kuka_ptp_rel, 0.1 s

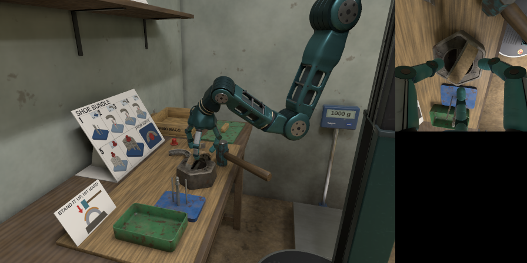R joints -34 11 115 -37 -94 -138, 446 146 131, 11 -5 -99, -92 38 -12, 68, tips 0 -42 153, 36 21 152, -37 21 153. Torso joints 723. Base. Camera 136 900 501, 36 -86 -35, -92 -38 -2

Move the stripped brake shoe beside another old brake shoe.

PTP_REL {A1 0.03, A2 -0.28, A3 -0.88, A4 0.05, A5 0.94, A6 0.69}
